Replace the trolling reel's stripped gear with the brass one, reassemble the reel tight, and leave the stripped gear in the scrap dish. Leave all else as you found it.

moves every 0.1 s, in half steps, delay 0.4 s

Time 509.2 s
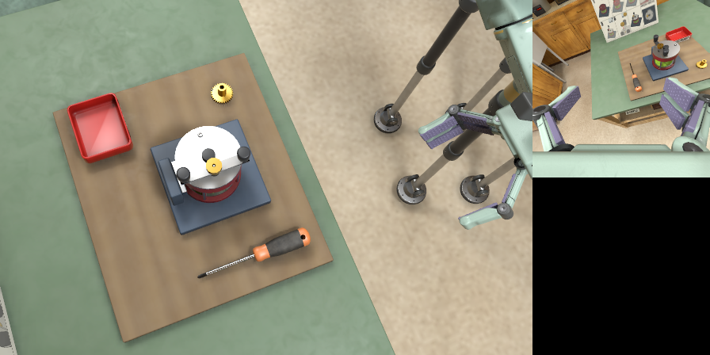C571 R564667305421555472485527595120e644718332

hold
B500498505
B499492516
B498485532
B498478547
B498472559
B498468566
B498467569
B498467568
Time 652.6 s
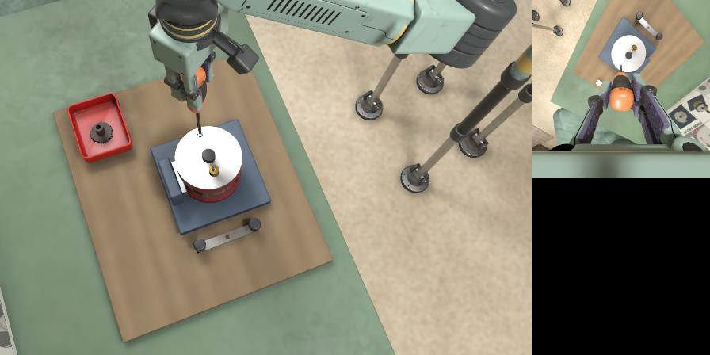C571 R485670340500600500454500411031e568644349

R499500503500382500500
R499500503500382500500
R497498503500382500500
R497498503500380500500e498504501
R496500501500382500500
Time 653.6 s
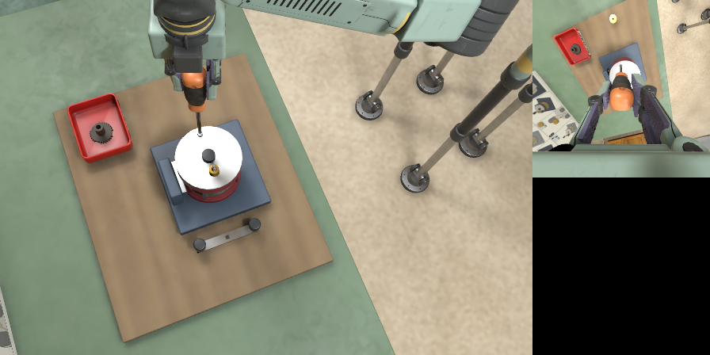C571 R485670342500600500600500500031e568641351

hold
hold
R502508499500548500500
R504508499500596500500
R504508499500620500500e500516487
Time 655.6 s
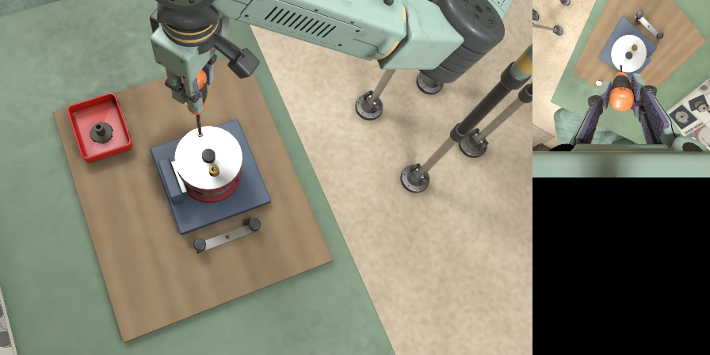C571 R485671340500600500445500417031e566650347

R496508501500622500500e496504499
R496508501500620500500e497504499
R497508503500622500500e497504499
R497506503500614500500e496502499
R499500503500572500500
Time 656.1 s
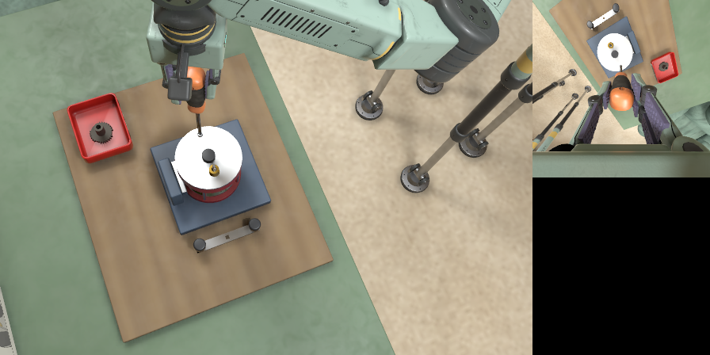C571 R484671340500600500402500521031e565650348

R500492500500520500500e498486507
R499492498500458500500e500484508
R501494497500410500500e499488504
R501498497500386500500
R503500497500382500500e506490500
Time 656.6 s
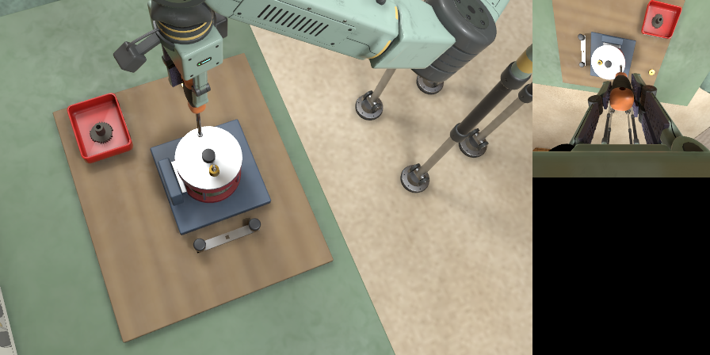C571 R484671341500600500451500587031e564650348

R504500499500382500500
R506498498500380500500e509488501
R503500497502382499500
R504500501500382500500e509488501
R503500503500380500500
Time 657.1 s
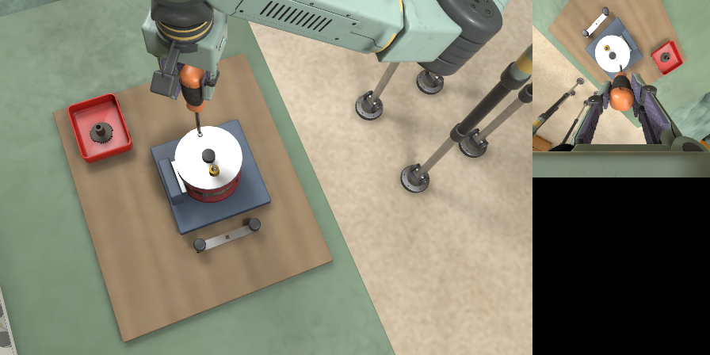C571 R484670340500600500402500520031e565648349

R505498503500380500500e509484503
R503498501502382499500
R503500503500382500500e508484504
R501500504500380500500
R501498504500380500500e508482506
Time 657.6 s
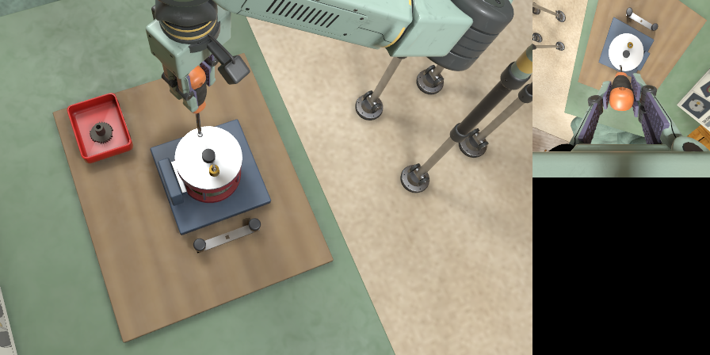C571 R485670340500600500436500423031e567645349

R499500504500382500500
R499500504500380500500
R497500505500382500500
R497498503500384500500
R496500501500380500500e496508499
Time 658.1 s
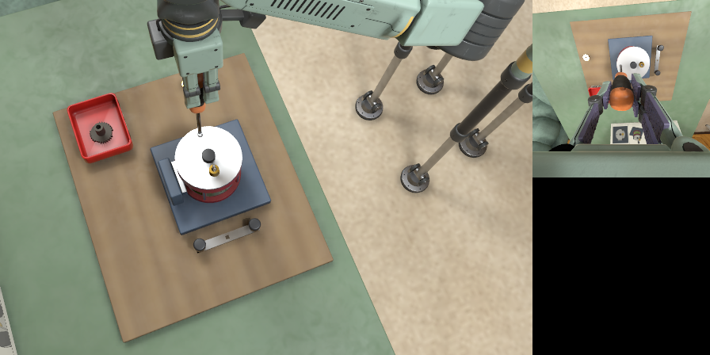C571 R485670341500600500538500407031e569641350

R498500501501382502500
R496500499500380500500
R496498501500390500500e495502504
R498508501500428500500
R499516498500472500500
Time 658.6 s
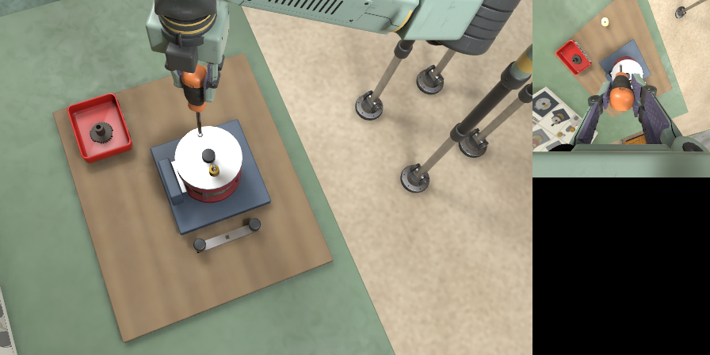C571 R485670342500600500598500479031e569640351

R500510500
R500508500500500500500
hold
hold
R502508499500548500500
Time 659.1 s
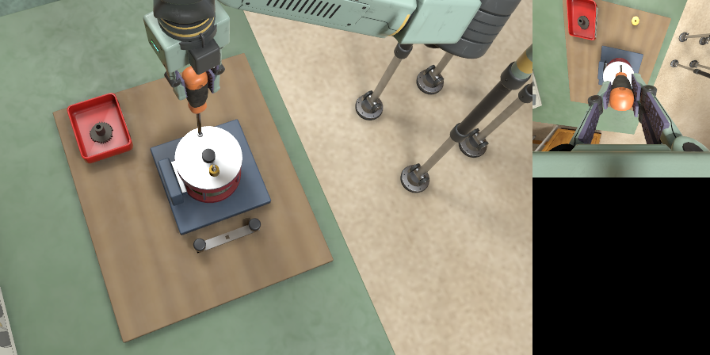C571 R484671342500600500586500551031e569641351

R504508499500596500500
R504506499500618500500e496518487
R502506499499622498500
R501506497499620498500e496514493
R502506493502620499500
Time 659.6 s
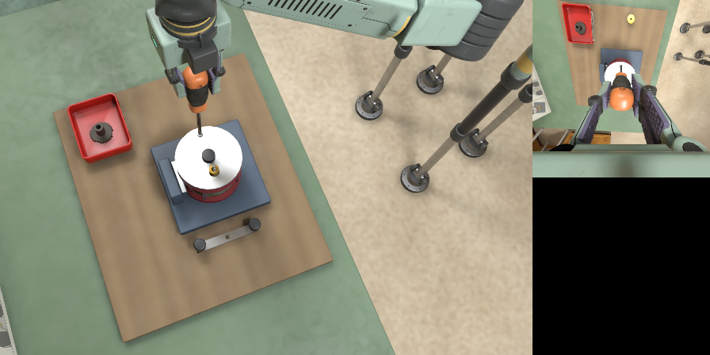C571 R485671342499600499595501532031e569642350

R502508493502620499500e498514492
R501508496500620500500e498512494
R501508497498622501500e498512492
R497508497499620498500e493514498
R497508497499620498500e493514498
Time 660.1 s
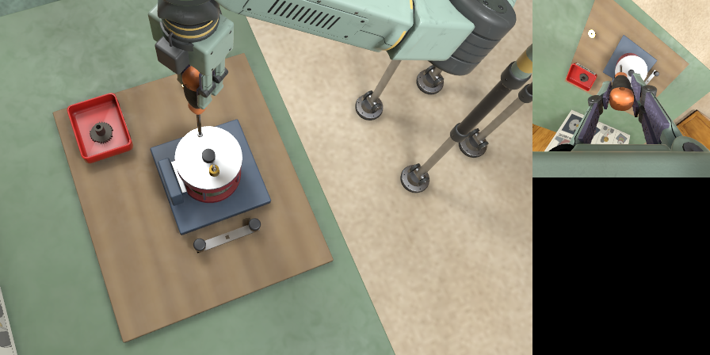C571 R485671341499600500573501432031e568646348

R498508494500622500500e492514496
R499508496500624500500e496514495
R497508497500622500500e492510496
R497508497500622500500e492510496
R497508497500622500500e495508497
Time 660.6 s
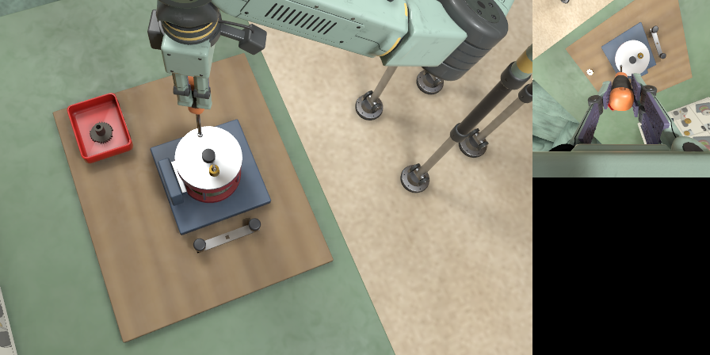C571 R485671341500600500474500403031e567648347

R495508497500622500500e494504500
R492508500499620498500e493502504
R492508500499622498500e495502506
R496508501500622500500e498504501
R497508503500620500500e501506497
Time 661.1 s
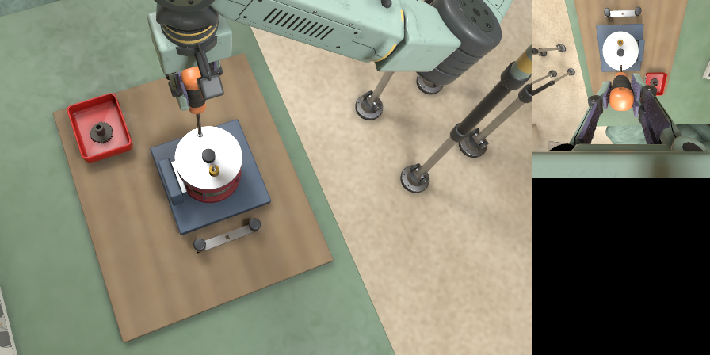C571 R485671340499600500402499478031e566651347

R497506503500612500500e501502497
R499500503500574500500
R500492500500522500500
R499490498500458500500e500486508
R501492497500410500500e504484507
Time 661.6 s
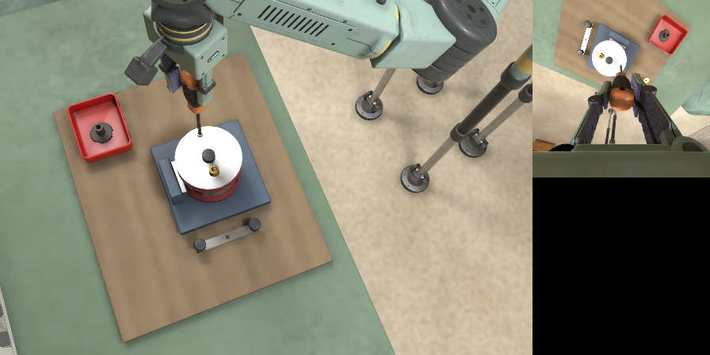C571 R484671341500600500434500575031e564650348

R501498497500388500500e509490503
R503500497500380500500
R503500497500382500500e508492500
R504500499500380500500
R504500501500380500500e511488501
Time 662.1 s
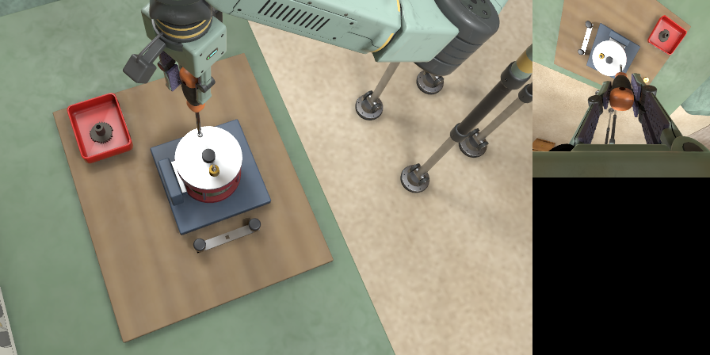C571 R484670340500600500427500568031e564648349

R504500501500382500500
R504498501500382500500e509488503
R504498499502380499500
R503498503500382500500e510486505
R501500504500380500500
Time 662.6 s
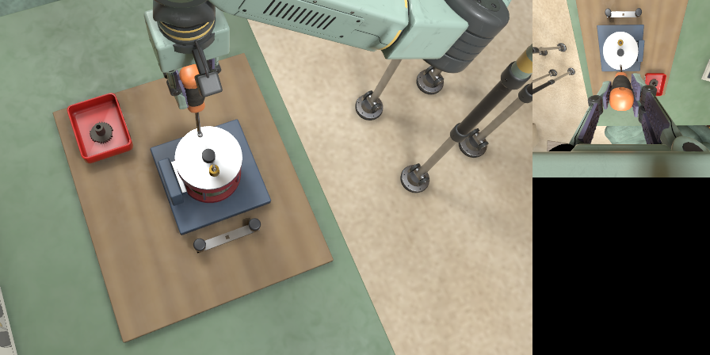C571 R485670340500600500409500458031e566646349

R501500504500382500500e510484505
R504500505501380502500
R501498504500382500500
R499500504500382500500
R496500501502382499500
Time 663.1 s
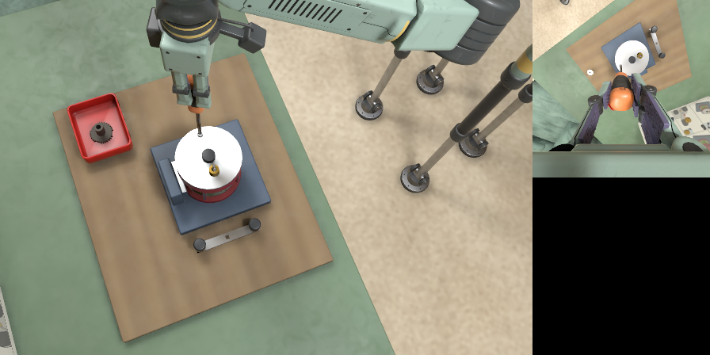C571 R485670341500600500496500400031e568643350

R497500503500382500500
R497498503500380500500e496504501
R496498501500382500500
R496500499500378500500
R496500501500390500500
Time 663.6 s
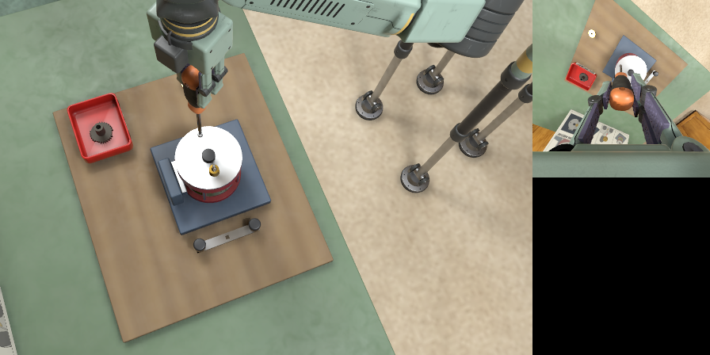C571 R485670341500600500586500449031e569640351

R498508501500430500500e500510494
R499514498500474500500
R499514498
hold
hold
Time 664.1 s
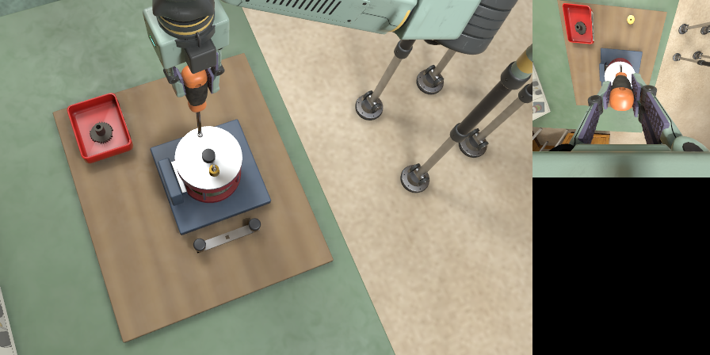C571 R484670342500600500588500547031e568640352

hold
R502508499500548500500
R502506499500596500500
R504506499500620500500e501514489
R504506499500622500500
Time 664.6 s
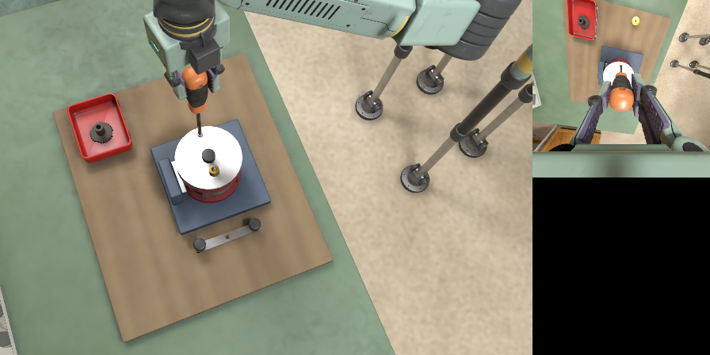C571 R484671342500600500586500552031e568642351

R503506497500620500500e501514491
R503506497500622500500
R503506495500620500500e495514491
R503506495500622500500
R499506496499622498500e495512497
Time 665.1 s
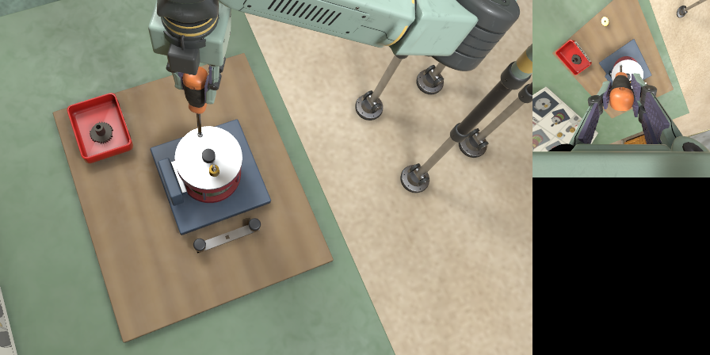C571 R485671342499600500595500468031e569644349

R497506497499620498500
R497506497499622498500e493512498
R499506496500620500500
R499506496500622500500e497510497
R497506497500620500500
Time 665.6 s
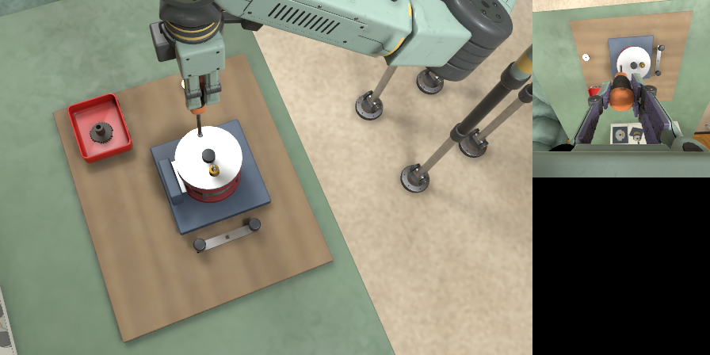C571 R486671341499600500528500404031e568648347

R497506497500620500500e493508498
R497506497500622500500e496504499
R496508499500622500500e494500500
R492508500499620498500e493502504
R494508502499620498500e492502502
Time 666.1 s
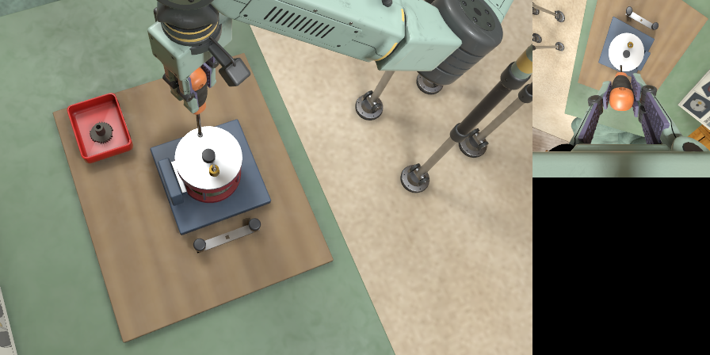C571 R485671340500600500421499439031e566650347

R496508501500622500500e496502499
R499508503500624500500e497504497
R496506499502614499500e498502501
R498498501500574500500
R500492500500524500500
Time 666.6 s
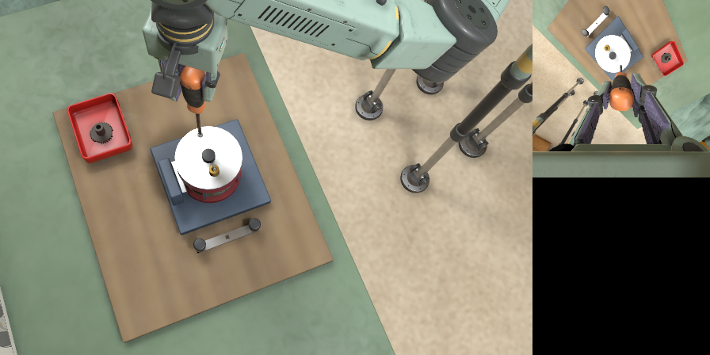C571 R484671340500600499409500541031e565650348

R501490497500460500500e502486508
R501494497500410500500e504484507
R501498497500384500500
R504500499500382500500e504492499
R504500499500384500500
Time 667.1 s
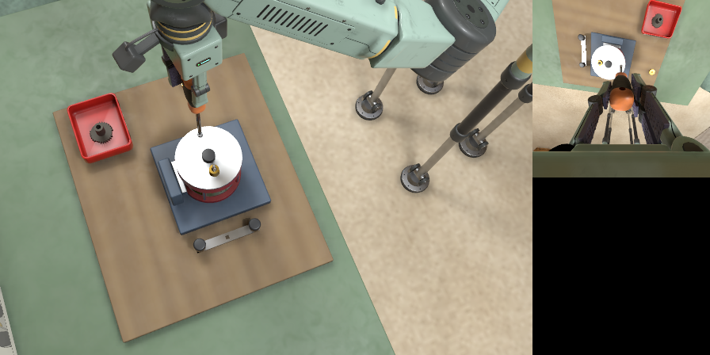C571 R484671340500600500448500586031e564650348

R504498499500382500500e509488501
R504498501500380500500
R504500501500382500500e509486501
R504500499502382499500
R504500499502380499500e509486503
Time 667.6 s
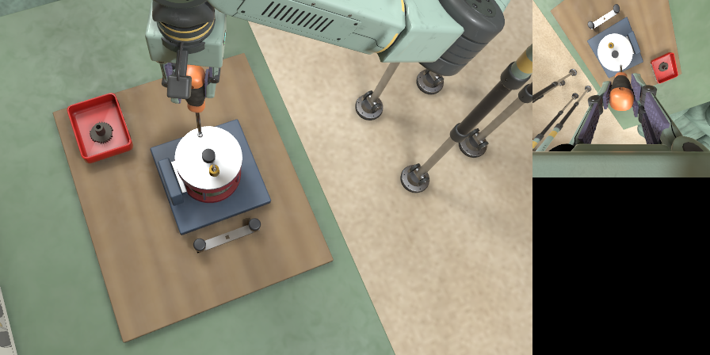C571 R484670340500600500400500499031e566647349

R503500503500382500500
R504498505500380500500
R502500506500382500500e506486506
R499500504500380500500
R499498504500380500500e505482509
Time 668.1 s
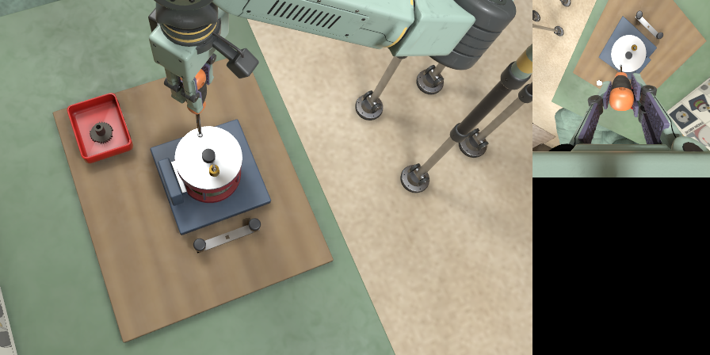C571 R485670340500600501444500417031e568644349

R497498505500382500500e501494504
R497500503500382500500
R497500503500382500500
R497498503500382500500e498504501
R496498501500382500500
